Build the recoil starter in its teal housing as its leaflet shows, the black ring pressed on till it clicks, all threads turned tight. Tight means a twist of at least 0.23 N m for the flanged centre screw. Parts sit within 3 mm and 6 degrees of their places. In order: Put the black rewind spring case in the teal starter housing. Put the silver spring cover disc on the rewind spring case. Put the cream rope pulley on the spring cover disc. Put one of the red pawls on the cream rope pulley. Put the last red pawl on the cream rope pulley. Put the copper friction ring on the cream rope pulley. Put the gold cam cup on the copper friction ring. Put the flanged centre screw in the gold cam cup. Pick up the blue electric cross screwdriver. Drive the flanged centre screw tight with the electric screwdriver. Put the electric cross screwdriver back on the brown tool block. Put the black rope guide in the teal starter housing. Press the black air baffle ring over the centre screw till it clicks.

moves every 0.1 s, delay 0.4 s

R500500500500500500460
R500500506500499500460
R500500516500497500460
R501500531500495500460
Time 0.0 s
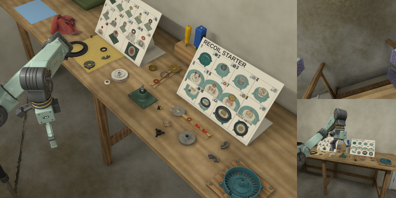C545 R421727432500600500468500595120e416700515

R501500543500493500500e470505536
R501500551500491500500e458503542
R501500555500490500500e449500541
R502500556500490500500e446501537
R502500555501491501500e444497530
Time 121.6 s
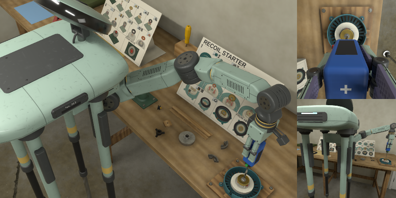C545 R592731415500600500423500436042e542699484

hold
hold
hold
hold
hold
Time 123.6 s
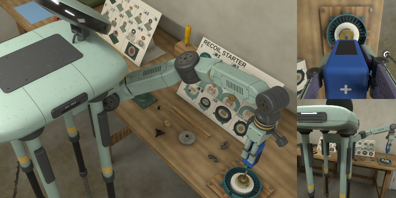C545 R592733415500600500423500436042e542700485

hold
hold
hold
hold
hold
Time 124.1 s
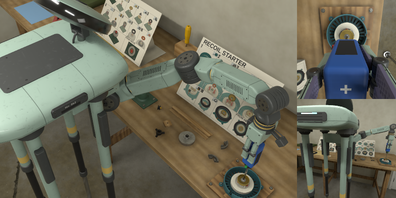C545 R592733415500600500423500436042e542700485

hold
hold
hold
R501505500
hold
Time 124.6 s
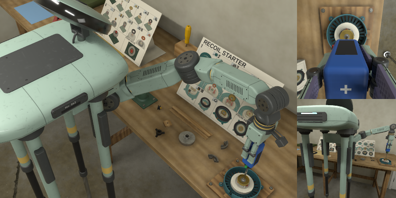C545 R592733415500600500423500436042e542700486

hold
R500504500
hold
R500505500
hold
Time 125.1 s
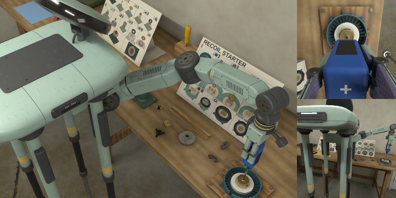C545 R592733415500600500423500436042e542700485

hold
R501504500
hold
hold
R500505500
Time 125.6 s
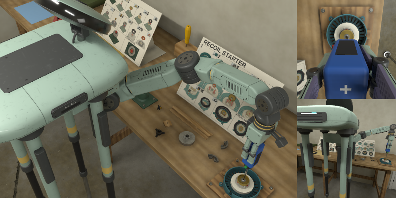C545 R592733415501600500423500436042e543700486

hold
hold
hold
hold
hold
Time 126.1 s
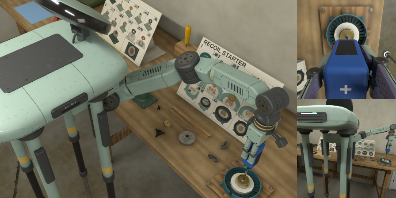C545 R592734415500600500423500436042e543700486

hold
hold
hold
hold
hold
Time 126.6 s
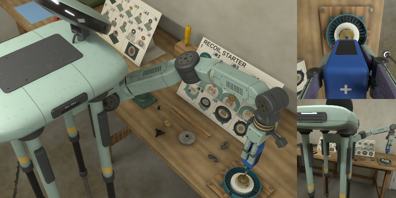C545 R592734415500600500423500436042e543700486

hold
R500505500
hold
hold
R501504500
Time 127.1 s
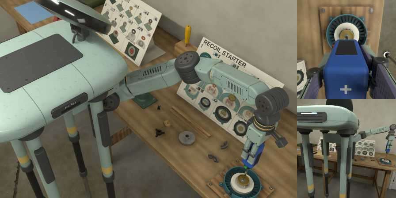C545 R592734415500600500424500435042e543700486

hold
hold
hold
R500505500
hold
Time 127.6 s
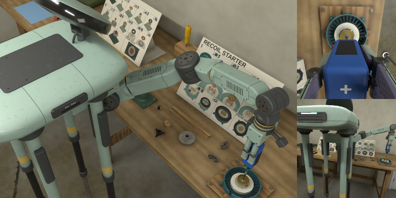C545 R592734415500600500425500434042e543701486

hold
R501504500
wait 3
R500503500
R500502500500501500500
R500502500500499500500
R500502500500497500500
hold
hold
R501500500
R501498500
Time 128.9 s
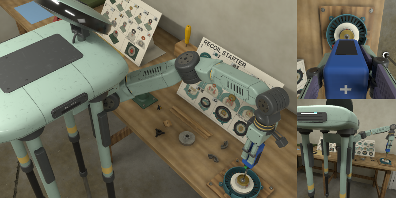C545 R592734415500600500425500434042e543700486

R500495500
R499492500
R499488500
R500487500
R500491500
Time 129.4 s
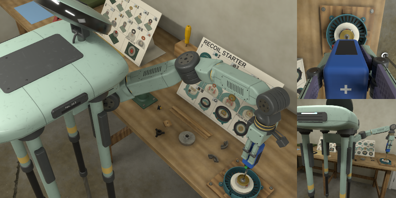C545 R592734415499600500426499433042e543701485

hold
hold
hold
R499490503
R496481509
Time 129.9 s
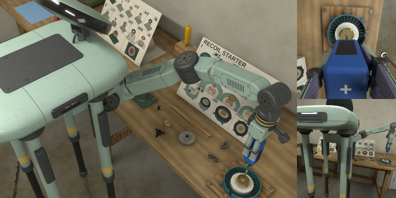C545 R592729416500600500426500432042e541699484

R491475522
R486477536
R482482546
R480488550
R479493552
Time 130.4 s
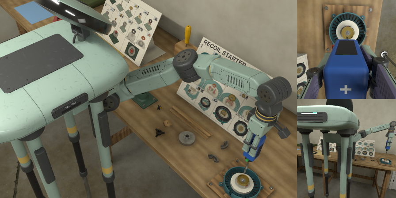C545 R591724418500600500426500433042e541697484

R479496553
R479498553
R479498551
R480499551501501501500
R480499552
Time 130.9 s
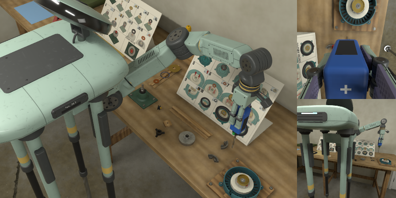C545 R581717443501600499426500433042e536691509

R479499552
R479499551
R479500552
R479500553
R480499552500501501500
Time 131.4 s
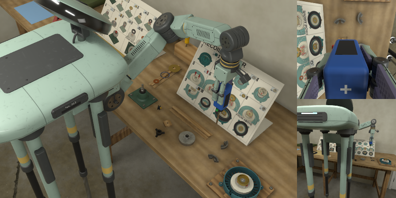C545 R571717470501600500426501433042e524691536

R480499552
R480499551e463508528
R479499551e457502524
R479499552e453500521
R479499553e452499517
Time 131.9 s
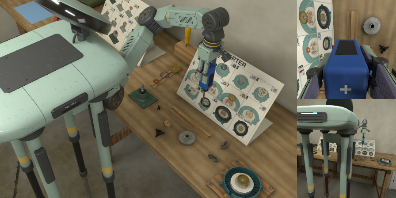C545 R560717498501600500425500434042e508696556

R481499551e455498512
R483499552e458499509
R486499554e462499506
R490499554500501500500e468498503
R495499555e476497501
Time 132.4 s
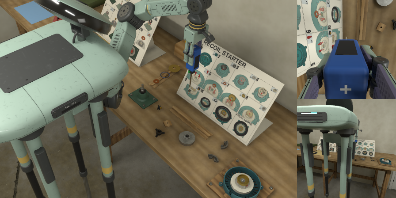C545 R549717525500600500425500434042e486699569

R500499555e485497500
R507499553501500500500e496497499
R513499553e507497498
R521499551e518497497
R528500548e527497495
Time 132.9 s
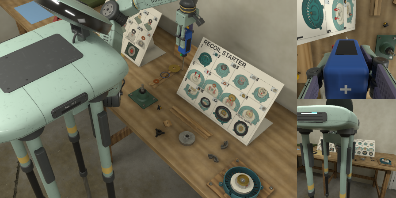C545 R544717557500600499424499435042e466698572

R533501545e535498494
R534503543e540500493
R533507540502501499500
R531513537
R523517525
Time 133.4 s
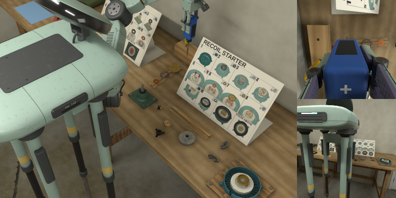C545 R554717581499600499424499435042e472697571

R513518514
R506513505
R503508501
R501504499
R500503499
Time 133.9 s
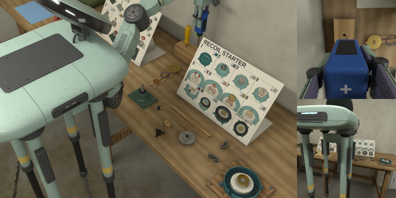C545 R568724599500600500424499435042e492700568

hold
hold
hold
R500500499
R500502499
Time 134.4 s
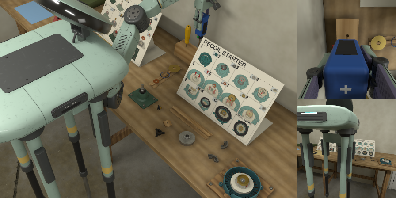C545 R568728600500600500424500435042e491703569

R500503499
R500503499
R500502499
R500502500
R499503500
R499504500
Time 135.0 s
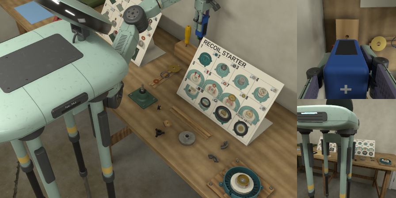C545 R569729599500600500424500435042e491703570

R500504500
R500504500
R500504500
R500504500
R500504500
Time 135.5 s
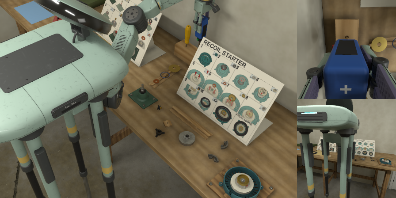C545 R568731599500600500424500435042e490704570

R500505500
R499505500
R499505499
R500504499
R500504500
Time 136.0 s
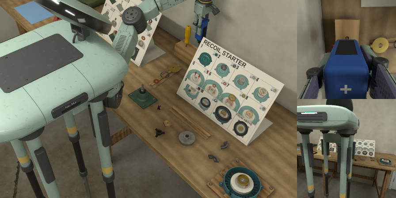C545 R569734599500600500424500435042e489706571

R500504500
R500505500
R500504500
R500504500
R500504500
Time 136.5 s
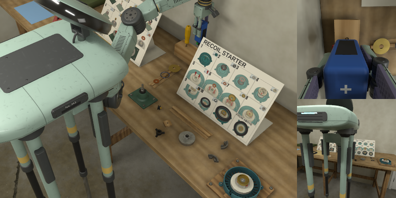C545 R568737599500600500424500435042e488707572

R500505500
R500505500
R500505500
R500505500
R499505500
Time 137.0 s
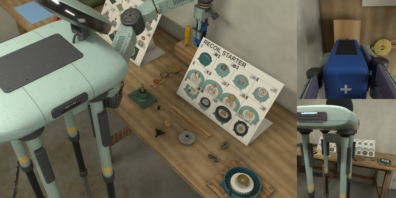C545 R569740599500600500424500435042e487709573

R500504500
R500504500
R500504499
R500503500
R500501500
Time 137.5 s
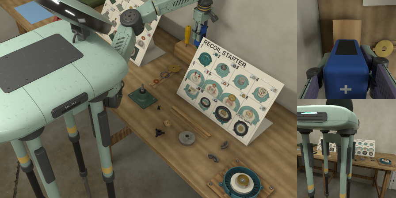C545 R568744599500600500424500435042e486710574

hold
hold
hold
R500500500500500500513
hold
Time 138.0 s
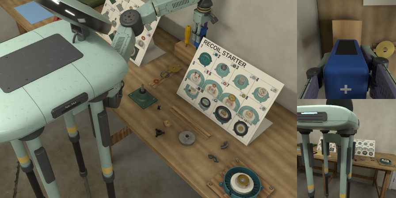C545 R569746599500600500424500435042e486711575

hold
hold
hold
hold
R500494500
R500484500
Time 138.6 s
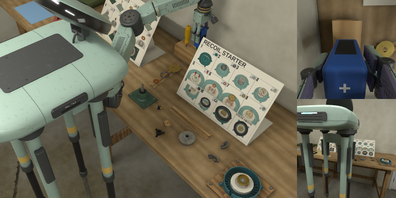C545 R569745599500600500424500435055e486711575

R500472500
R500461500
R500461499
R500466499
R500479500
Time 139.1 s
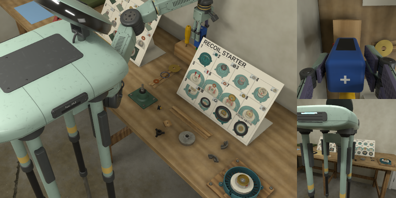C545 R569741599500600500424500435055e487710574

R500490500
hold
hold
hold
hold
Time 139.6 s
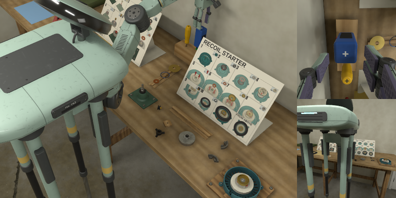C545 R568725599500600500424500435055e492701568

R500494501500500500474
R500487501
R500484500
R500486499
R500492500e504493494
Re502495496
R500500500
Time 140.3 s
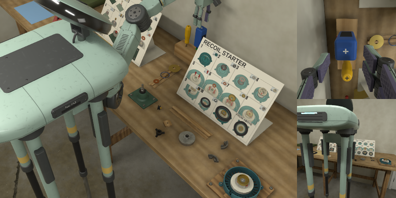C545 R568722599500600500424500435049e494700567

hold
B499500500
B490500500
B475500500
B462500500
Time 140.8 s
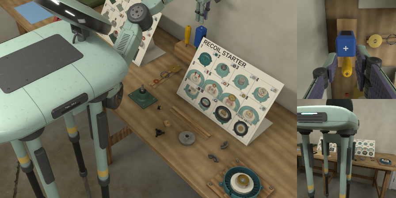C545 R569718599500600500424500435029e495697564

B456499500
B462499500
B475500500
hold
hold
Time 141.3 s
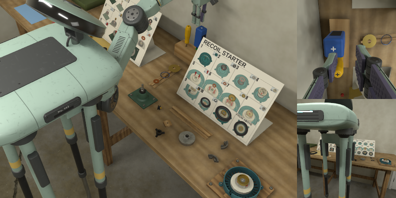C545 R562719593500600500424500435029e489697558

hold
hold
hold
hold
hold
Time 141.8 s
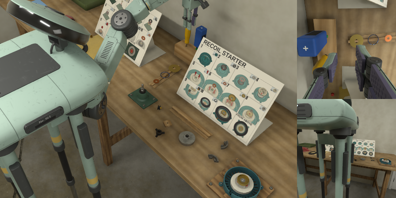C545 R554719586500600500424500435029e480697551

hold
R495500491500494500500
R490501480500487500500
R483502467500477500500
R478503458500470500500
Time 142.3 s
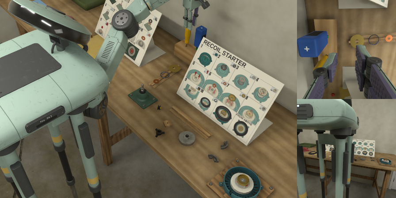C545 R554718586500600500424500435029e480697551

R475507453499467500500
R475510451499466500500
R475515451499465500500e465500505
R476519452498465500500e470505506
R476524455498465500500e474511508
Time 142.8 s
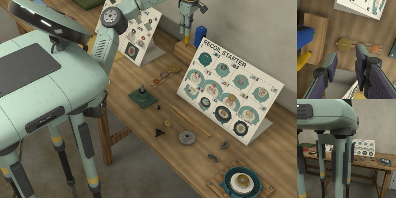C545 R547719574500600501447501415029e467695555

R477528456499465500500e477510506
R479533459499465500500e481514507
R480537462498465500500e484513506
R482541465498466500500e488517508
R483543467499465500500e491515507
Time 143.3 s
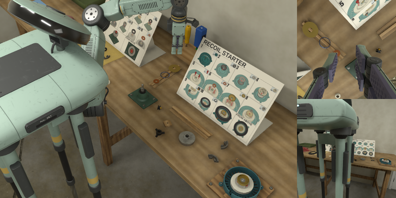C545 R534728549500600501507501400029e449695557

R485546470499465500500e495520509
R486547474499466500500e497517507
R489548479499466500500e500522509
R491546484499467500500e502518507
R495539489499473500500e501510504
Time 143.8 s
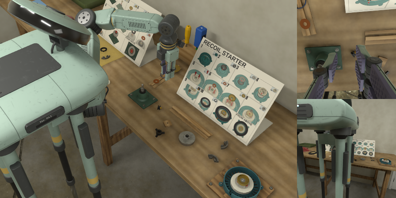C545 R524748529500600501565501424029e440702561

R498527495500482500500e501502501
R499515498500491500500
hold
hold
hold
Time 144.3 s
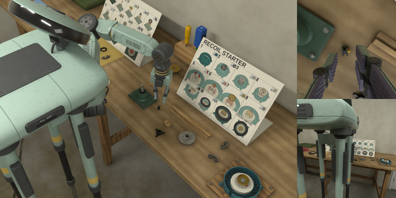C545 R518774519500600500597500476029e441710564

R500507500500502500500
R499514500500503500500
R499516500500503500500
R500514500
R500510500
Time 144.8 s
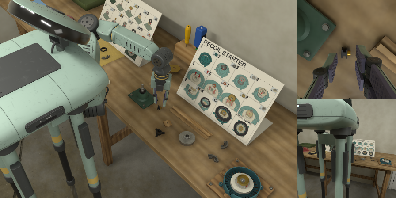C545 R518777518500600500598500480029e441711565

R500506500
hold
hold
R500500500500500500484
hold
